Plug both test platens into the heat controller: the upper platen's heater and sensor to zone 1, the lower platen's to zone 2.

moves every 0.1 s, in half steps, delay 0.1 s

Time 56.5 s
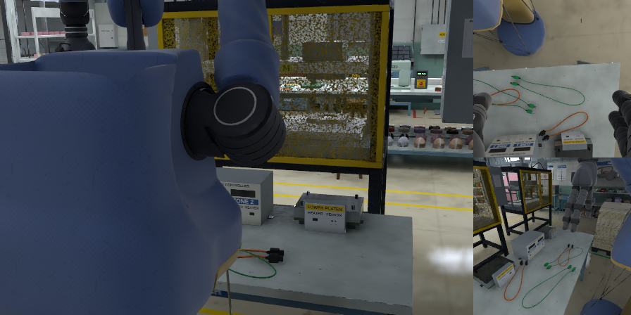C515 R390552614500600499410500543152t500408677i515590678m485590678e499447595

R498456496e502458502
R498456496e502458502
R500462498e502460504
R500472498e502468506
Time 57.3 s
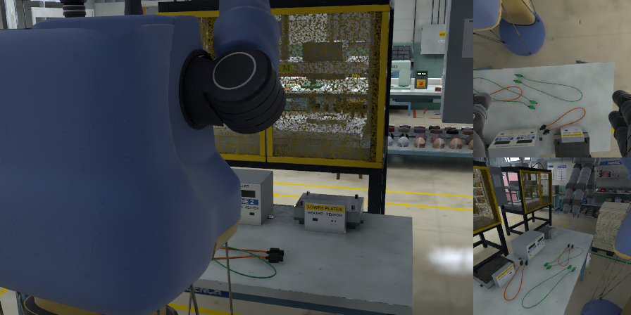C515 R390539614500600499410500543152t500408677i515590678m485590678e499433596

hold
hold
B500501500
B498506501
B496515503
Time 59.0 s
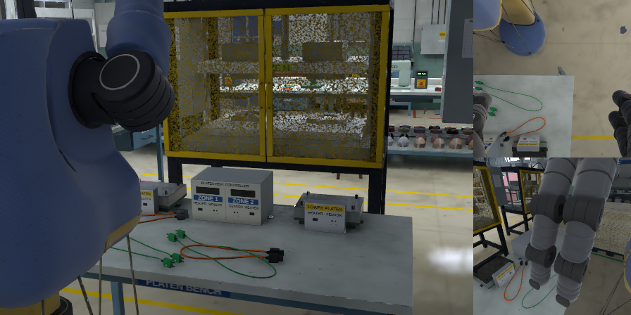C515 R322539619500600499407500536152t500408677i515590678m485590678e433433608

B484558511
B486552510
B488546509
B490539507
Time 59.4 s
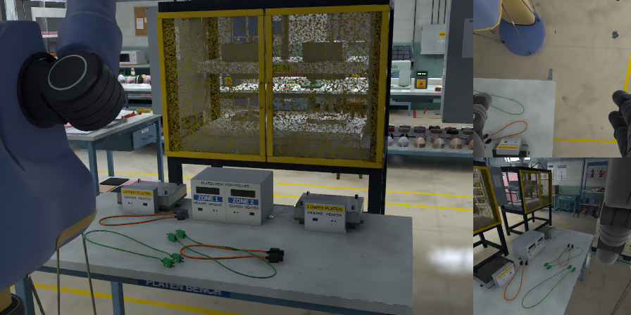C515 R293539619500600499405501533152t500408677i515590678m485590678e404433612

B492531506
B494522504
B496513502
hold
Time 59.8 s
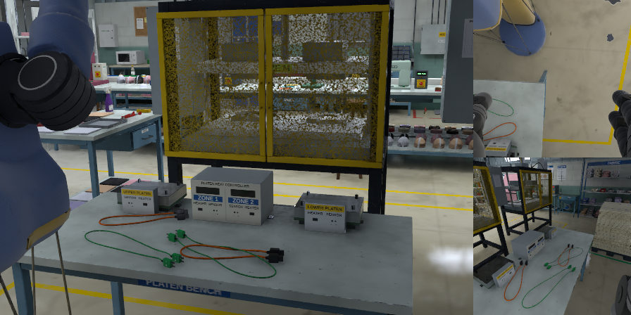C515 R278539619500600499405501531152t500408677i515590678m485590678e389433614

hold
hold
hold
hold
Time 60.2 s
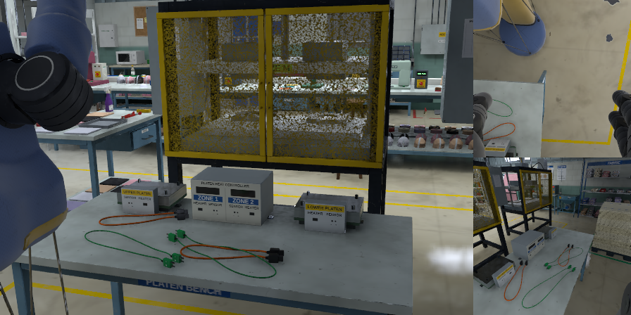C515 R277539619500600499405500531152t500408677i515590678m485590678e388433614

hold
hold
hold
hold
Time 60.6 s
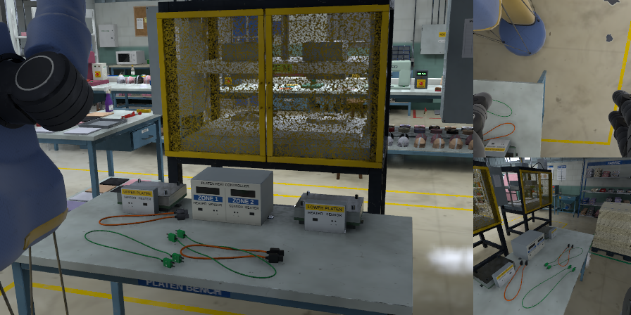C515 R277539619500600499405500531152t500408677i515590678m485590678e387433614

E495500
E475501
E444501
E409502
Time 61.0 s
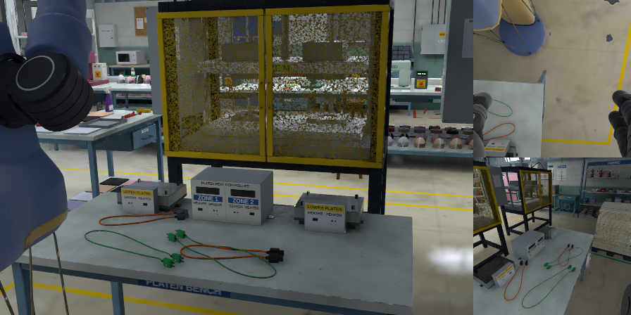C515 R277539619500600499405500531152t500408677i515590678m485590678e388433614

E381503
E365504
E366504
E383503
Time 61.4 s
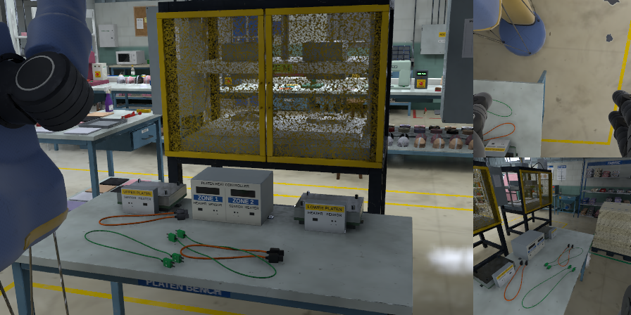C515 R277539619500600499405500531152t500408677i515590678m485590678e388433614

E414502
hold
hold
hold
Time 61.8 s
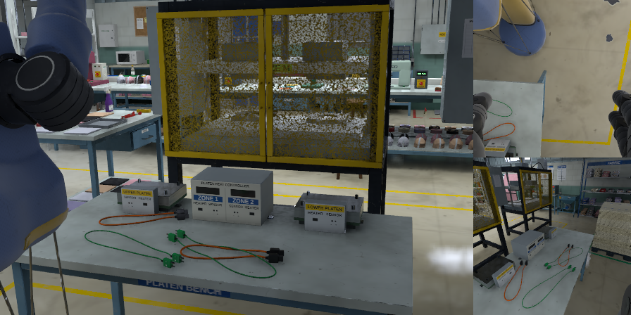C515 R277539619500600499405500531152t500408677i515590678m485590678e388433614

hold
hold
hold
hold
R527510499500504497500t500506500i500494500m500494500
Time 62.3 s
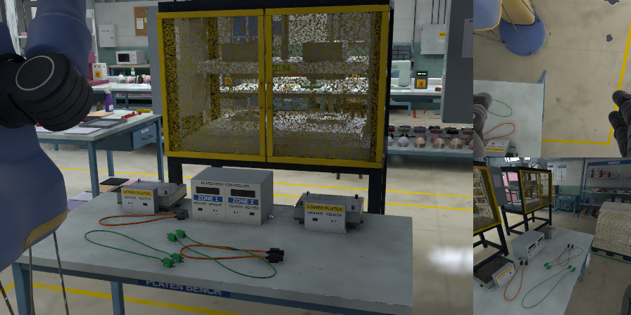C515 R277539619500600499405500531152t500408677i515590678m485590678e387433614

R555524500500510497500t500512500i500488500m500488500
R582536502500514497500t500511500i500489500m500489500
R599542505499516496500t500510499i500490499m500490499e576518525
R612546504499516493500t500507499i500489499m500489499
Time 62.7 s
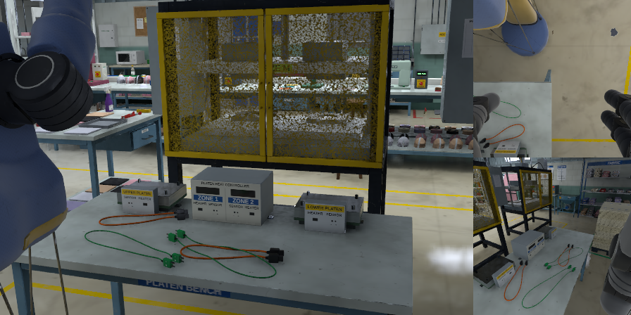C515 R287543620502600499407502537138t500419677i515579679m485579679e396435617

R619550503499518493500t500506500i500489500m500489500
R622554503499520493500t500506500i500488500m500488500
R620554505497520491500t500507500i500487500m500487500e588506497
R620552505497520491500t500508500i500488500m500488500e581488475
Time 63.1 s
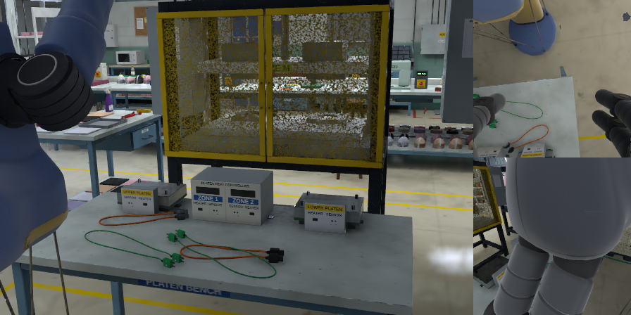C515 R312554621505600498413505548117t500427677i515567678m485567678e415441623

R619550503497520491500t500508500i500488500m500488500e584500481
R620552505497520491500t500508500i500489500m500489500e589524498
R621554509497520491500t500509500i500495500m500495500e590532502
R621554509497520491500t500509500i500496500m500496500e592534501
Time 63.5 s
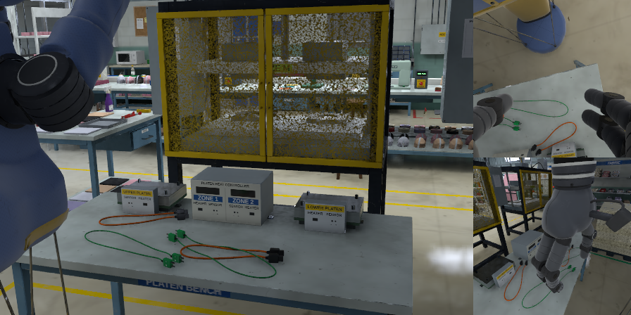C515 R341567623510599495422512562090t500438677i515551678m485551678e433442619

R619554506497520491500t500510500e591536497
R617554505496520493500t500499500i500498500m500498500e591538491
R616552506496520493500t500509499i500490499m500490499e591538485
R619552506497520491500t500501500i500499500m500499500e592540484
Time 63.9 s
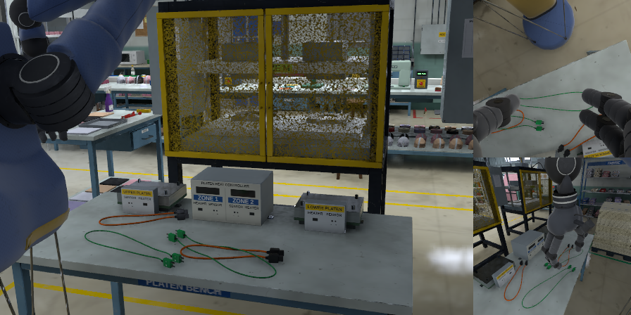C515 R367579624513599490433516572081t500445677i515548678m485548678e453450619

R620552507497518491500t500512499i500493499m500493499e586534477
R619552506496518493500t500501500i500504500m500504500e570506461
R617552507496520493500e568506458
R617550507497520491500i500505501m500505501e577526465
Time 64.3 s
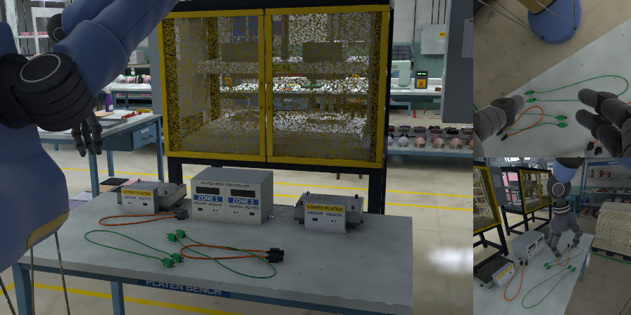C515 R393591626516598485444522580069t500452676i515544677m485544677e471455613

R620552507497520494500e582546467
R621552509497520494500e582546464
R621554509496520493500e577548465
R620552507496518493500e572548465
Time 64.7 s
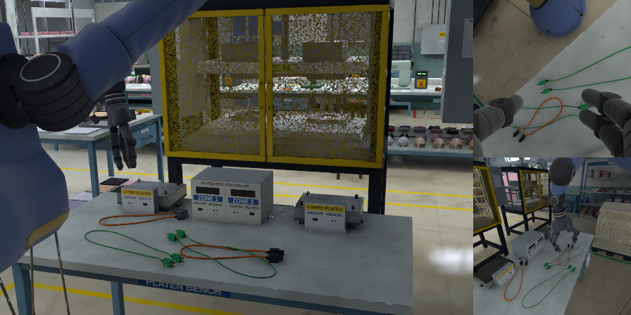C515 R419602627516596479458526587075t500450676i515548678m485548678e488463605

R619552509496518493500e567548464
R619552509496520493500e563546462
R620552507496520493500e559546463
R621552509496520493500e556546463
